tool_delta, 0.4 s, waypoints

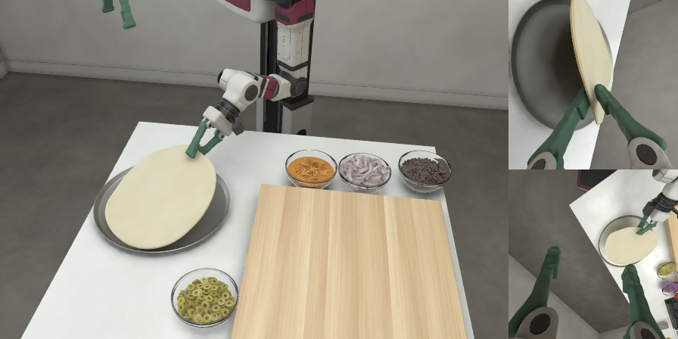R -320 511 1183, 0 100 0, 60 0 -80, 100. L -148 819 1043, -60 58 -55, -43 -81 -40, 7. Camera 1850, 0 64 77, 100 0 0

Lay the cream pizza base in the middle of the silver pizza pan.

R500500500 L500441522514500500499
